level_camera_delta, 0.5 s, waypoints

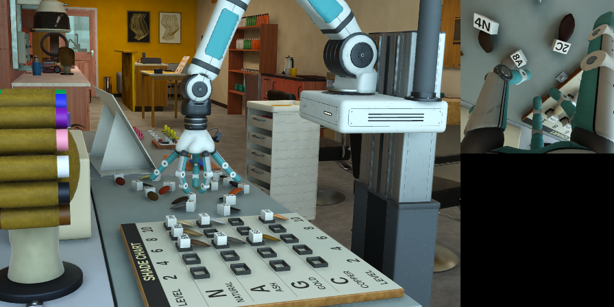R -84 351 1434, 0 100 0, 2 0 -100, 46, tips 0 -31 146, 111 -36 131, 18 25 146, -18 25 147, -113 -37 129. Base. Camera 433, 0 18 98, 100 -2 0

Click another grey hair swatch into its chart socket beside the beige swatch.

R487528552501506500501t500500500i502499498m500500500r500500500l500500500 B500500500
